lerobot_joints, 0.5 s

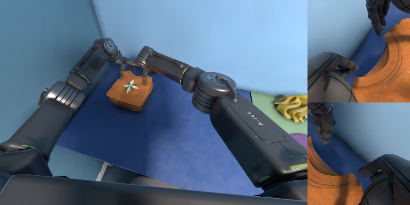R joints 76 -8 -87 43 50 -68 72, 644 82 863, -10 10 -99, 97 -21 -12, 81, tips 13 -12 103, 18 86 105, 3 90 105, -11 90 102, -24 87 86. L joints 62 22 -43 48 64 -70 -24, 675 198 863, -15 1 -99, -79 59 12, 81, tips 13 11 103, 18 -89 104, 3 -90 105, -11 -90 102, -24 -88 86. Torso joints 700. Base. Head 5 54. Camera 128 7 1360, 58 5 -81, 8 -100 0
{"right_j1.pos": 76.2, "right_j2.pos": -8.3, "right_j3.pos": -86.8, "right_j4.pos": 43.2, "right_j5.pos": 49.7, "right_j6.pos": -68.3, "right_j7.pos": 72.4, "right_grip.pos": 100, "right_thumb_x.pos": 12.8, "right_thumb_y.pos": -12.2, "right_thumb_z.pos": 102.6, "right_index_x.pos": 17.6, "right_index_y.pos": 85.6, "right_index_z.pos": 105.3, "right_middle_x.pos": 3.4, "right_middle_y.pos": 89.9, "right_middle_z.pos": 105.2, "right_ring_x.pos": -10.9, "right_ring_y.pos": 89.8, "right_ring_z.pos": 102.1, "right_little_x.pos": -23.9, "right_little_y.pos": 87.5, "right_little_z.pos": 86.0, "left_j1.pos": 62.2, "left_j2.pos": 22.1, "left_j3.pos": -43.5, "left_j4.pos": 48.0, "left_j5.pos": 63.6, "left_j6.pos": -69.7, "left_j7.pos": -24.3, "left_grip.pos": 100, "left_thumb_x.pos": 12.7, "left_thumb_y.pos": 11.2, "left_thumb_z.pos": 102.8, "left_index_x.pos": 17.6, "left_index_y.pos": -88.9, "left_index_z.pos": 104.2, "left_middle_x.pos": 3.1, "left_middle_y.pos": -89.8, "left_middle_z.pos": 105.3, "left_ring_x.pos": -10.9, "left_ring_y.pos": -90.2, "left_ring_z.pos": 102.4, "left_little_x.pos": -24.0, "left_little_y.pos": -87.7, "left_little_z.pos": 85.8, "t1.pos": 699.9, "forward.pos": 0.0, "left.pos": 0.0, "turn_left.pos": 0.0, "pan.pos": 4.6, "tilt.pos": 54.4}

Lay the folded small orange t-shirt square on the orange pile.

{"right_j1.pos": 77.1, "right_j2.pos": -7.7, "right_j3.pos": -86.3, "right_j4.pos": 44.7, "right_j5.pos": 50.0, "right_j6.pos": -69.7, "right_j7.pos": 72.5, "right_grip.pos": 100, "right_thumb_x.pos": 12.8, "right_thumb_y.pos": -11.2, "right_thumb_z.pos": 103.0, "right_index_x.pos": 17.7, "right_index_y.pos": 88.9, "right_index_z.pos": 104.2, "right_middle_x.pos": 3.4, "right_middle_y.pos": 90.1, "right_middle_z.pos": 104.8, "right_ring_x.pos": -10.9, "right_ring_y.pos": 89.9, "right_ring_z.pos": 102.0, "right_little_x.pos": -23.9, "right_little_y.pos": 87.7, "right_little_z.pos": 85.9, "left_j1.pos": 62.6, "left_j2.pos": 22.1, "left_j3.pos": -43.5, "left_j4.pos": 48.2, "left_j5.pos": 63.6, "left_j6.pos": -70.2, "left_j7.pos": -24.1, "left_grip.pos": 99, "left_thumb_x.pos": 12.8, "left_thumb_y.pos": 11.0, "left_thumb_z.pos": 102.8, "left_index_x.pos": 17.5, "left_index_y.pos": -89.1, "left_index_z.pos": 104.1, "left_middle_x.pos": 3.1, "left_middle_y.pos": -90.0, "left_middle_z.pos": 105.2, "left_ring_x.pos": -10.6, "left_ring_y.pos": -89.8, "left_ring_z.pos": 102.4, "left_little_x.pos": -23.9, "left_little_y.pos": -87.8, "left_little_z.pos": 85.7, "t1.pos": 700.0, "forward.pos": 0.2, "left.pos": 0.2, "turn_left.pos": 0.0, "pan.pos": 4.6, "tilt.pos": 54.3}
